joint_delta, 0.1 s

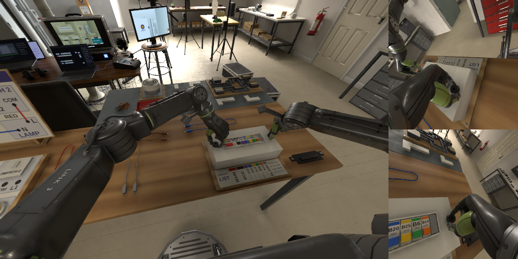R joints 98 79 -111 116 49 -71 85, 453 -423 96, -1 1 -100, 79 -61 -1, 9, tips 13 30 124, 16 64 125, 6 45 63, -10 43 55, -22 42 51. L joints 79 -9 -82 50 111 -78 -75, 443 -163 95, 0 0 -100, 63 78 0, 10, tips 15 -29 124, 15 -63 125, 7 -44 63, -10 -43 56, -22 -42 51. Torso joints 446. Camera 102 -17 565, 68 -11 -73, -16 -99 0

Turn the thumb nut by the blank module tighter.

R489458511489503412617491t506526491i504478491m500500500r500500500l501499501 L505457508421508435403490t502475490i505523491m500500500r500501501l500500500
